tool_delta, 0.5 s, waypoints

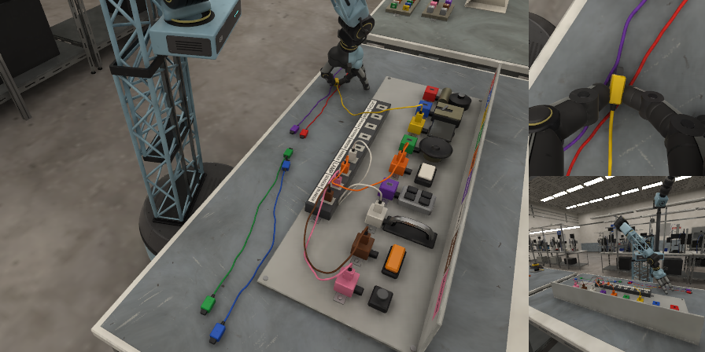R 264 742 1277, -3 93 37, 100 1 7, 9, tips 0 -18 176, 30 100 175, 0 13 178, -30 103 173. Base. Camera 773, 0 69 72, 100 0 0

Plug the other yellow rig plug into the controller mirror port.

R468514401485506521491t500509497i500497501m500486494r500495502 B500500500
